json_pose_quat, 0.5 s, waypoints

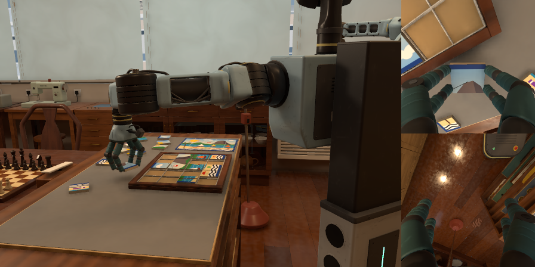R 412 -411 266, 0 0 -100, 0 100 0, 112, tips 19 -66 131, 19 66 131, -19 66 131, -19 -66 131. L 406 483 60, 0 0 -100, -43 90 0, 50, tips 19 32 130, 19 -34 131, -19 -33 131, -19 33 131. Base. Camera -648 709 397, 88 -41 -22, -43 -90 -2
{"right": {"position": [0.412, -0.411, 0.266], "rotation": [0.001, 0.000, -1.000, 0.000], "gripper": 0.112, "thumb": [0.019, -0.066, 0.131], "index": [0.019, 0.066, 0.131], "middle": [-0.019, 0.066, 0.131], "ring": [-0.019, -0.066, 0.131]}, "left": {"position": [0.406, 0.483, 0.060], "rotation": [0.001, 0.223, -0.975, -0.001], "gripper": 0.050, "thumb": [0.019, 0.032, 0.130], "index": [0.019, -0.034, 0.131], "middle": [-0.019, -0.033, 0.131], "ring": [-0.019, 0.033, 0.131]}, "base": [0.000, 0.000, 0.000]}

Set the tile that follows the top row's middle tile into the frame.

{"right": {"rotation": [0.000, 0.001, -1.000, 0.000]}, "left": {"position": [0.431, 0.426, 0.061], "rotation": [-0.001, -0.244, -0.970, 0.001], "gripper": 0.036, "thumb": [0.019, 0.020, 0.128], "index": [0.019, -0.013, 0.127], "middle": [-0.019, -0.012, 0.126], "ring": [-0.019, 0.014, 0.127]}}
